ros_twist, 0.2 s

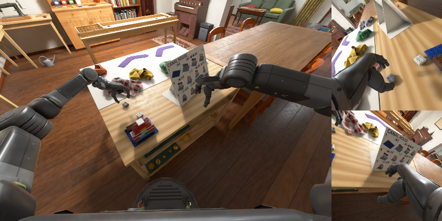R 470 -178 223, 0 0 -100, 99 17 0, 76, tips 15 2 125, 24 93 126, 6 92 125, -10 40 66, -22 39 60. L 613 264 84, -12 -11 -99, -68 73 0, 54, tips 15 -12 124, 24 -81 125, 6 -81 125, -10 -40 66, -21 -39 60. Base. Head -1 48. Camera 96 -1 586, 64 -1 -77, -2 -100 0

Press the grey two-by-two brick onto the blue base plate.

right_twist: {linear: {x: 0.000, y: 0.000, z: 0.000}, angular: {x: 0.00, y: 0.00, z: 0.00}}
right_gripper: {position: 0.076}
right_thumb: {thumb_x: 0.000, thumb_y: 0.000, thumb_z: 0.000}
right_index: {index_x: 0.000, index_y: 0.000, index_z: 0.000}
right_middle: {middle_x: 0.000, middle_y: 0.000, middle_z: 0.000}
right_ring: {ring_x: 0.000, ring_y: 0.000, ring_z: 0.000}
right_little: {little_x: 0.000, little_y: 0.000, little_z: 0.000}
left_twist: {linear: {x: 0.049, y: 0.025, z: -0.039}, angular: {x: -0.04, y: 0.05, z: 0.59}}
left_gripper: {position: 0.054}
left_thumb: {thumb_x: 0.000, thumb_y: 0.000, thumb_z: 0.000}
left_index: {index_x: 0.000, index_y: 0.000, index_z: 0.000}
left_middle: {middle_x: 0.000, middle_y: 0.000, middle_z: 0.000}
left_ring: {ring_x: 0.000, ring_y: 0.000, ring_z: 0.000}
left_little: {little_x: 0.000, little_y: 0.000, little_z: 0.000}
cmd_vel: {linear: {x: 0.000, y: 0.000}, angular: {z: 0.00}}
head: {pan: 0.00, tilt: 0.00}
